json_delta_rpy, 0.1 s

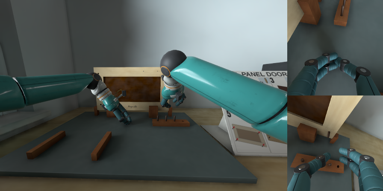R 647 -112 117, 71 -20 -67, 16 -89 43, 19, tips 0 -19 146, 12 17 147, -12 18 147. L 623 103 34, 12 -57 -81, -98 -19 -2, 0, tips 0 7 144, 12 -2 146, -12 0 142. Base. Head 3 10. Camera 200 4 236, 98 5 -18, 5 -100 0

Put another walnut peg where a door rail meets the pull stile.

{"right": {"position": {"x": -2.8, "y": -1.9, "z": 2.1}, "rotation": {"roll": -2.5, "pitch": 1.8, "yaw": 2.6}}}
